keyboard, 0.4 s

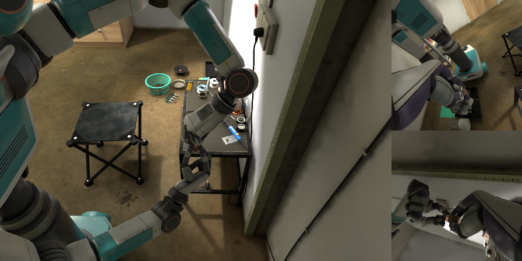R -1 588 493, -8 -65 75, 99 3 12, 13, tips 15 33 122, 24 61 122, 7 62 123, -8 28 64, -17 31 56. L -1 551 499, -6 100 4, 93 4 37, 11, tips 15 -34 122, 24 -60 122, 6 -60 122, -8 -29 64, -17 -31 56. Camera 1223, 0 72 70, 100 0 0

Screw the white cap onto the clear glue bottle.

R> x12 L> d1 k1 e24 x11
